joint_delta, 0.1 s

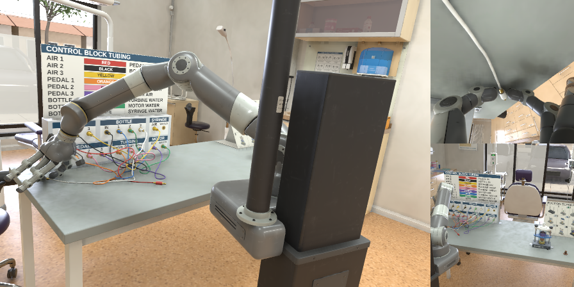R joints -32 56 26 70 -38 39 -80, 597 597 847, 24 36 -90, -69 72 11, 18, tips 0 -21 157, 30 125 157, 0 20 160, -30 125 157. Torso joints 692. Base. Camera -573 540 1283, 87 -44 -24, -43 -90 10

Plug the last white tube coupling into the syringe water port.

R500503501499501499500496t500503501i500500500m500495500r500500500 B500500500
